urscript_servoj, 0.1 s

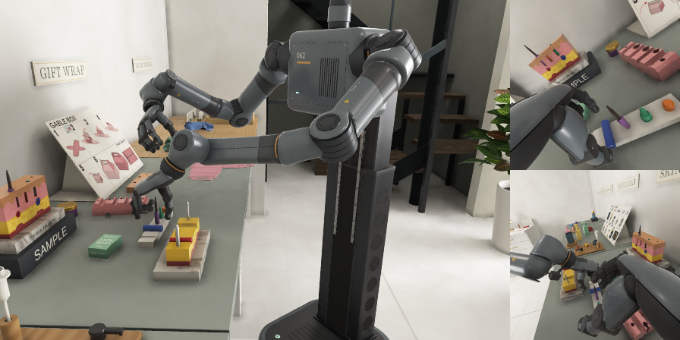R joints 5 41 9 112 89 -81 11, 502 -241 224, -28 66 -70, 92 39 0, 61, tips 17 8 124, 27 86 125, 6 85 125, -16 85 121. L joints 52 18 -69 75 28 -51 48, 618 -98 63, 1 -2 -100, -87 49 -2, 41, tips 17 -7 124, 27 -86 125, 6 -43 75, -13 -40 67. Torso joints 770. Base. Camera 924 773 471, -57 -77 -30, -80 59 1
servoj([0.0902, 0.7145, 0.1532, 1.9506, 1.5613, -1.4084, 0.1835]) # right
rq_move(92) # right
set_thumb([0.017, 0.008, 0.124]) # right
set_index([0.027, 0.086, 0.125]) # right
set_middle([0.006, 0.085, 0.125]) # right
set_ring([-0.016, 0.085, 0.121]) # right
servoj([0.9042, 0.3056, -1.2126, 1.3173, 0.4853, -0.8954, 0.8422]) # left
rq_move(145) # left
set_thumb([0.017, -0.007, 0.124]) # left
set_index([0.027, -0.086, 0.125]) # left
set_middle([0.006, -0.043, 0.075]) # left
set_ring([-0.013, -0.040, 0.067]) # left
set_torso([0.770])
set_base([0.000, 0.000, 0.0000])

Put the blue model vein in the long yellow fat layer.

servoj([0.0895, 0.7131, 0.1517, 1.9488, 1.5602, -1.4071, 0.1809]) # right
set_middle([0.006, 0.086, 0.125]) # right
servoj([0.9060, 0.3004, -1.2343, 1.2913, 0.4814, -0.8685, 0.8549]) # left
set_thumb([0.017, -0.006, 0.124]) # left
set_middle([0.006, -0.043, 0.074]) # left
set_ring([-0.013, -0.041, 0.066]) # left
set_torso([0.772])
set_base([0.000, 0.000, 0.0002])
